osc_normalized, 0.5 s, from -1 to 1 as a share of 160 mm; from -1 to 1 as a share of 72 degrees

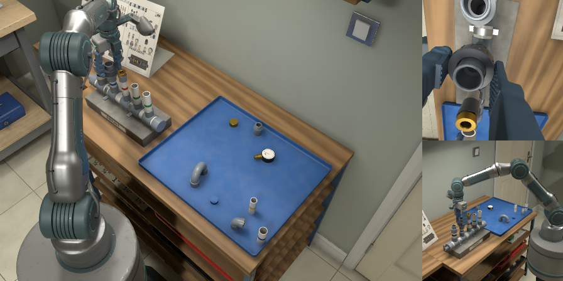R 528 400 203, 0 0 -100, 99 -16 0, 54. Base. Camera -138 -607 1209, 48 40 -78, 65 -76 1

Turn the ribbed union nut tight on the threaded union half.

[-0.037, -0.070, 0.003, 0.003, -0.001, -0.354, -0.21, 0.000, 0.000, 0.000]
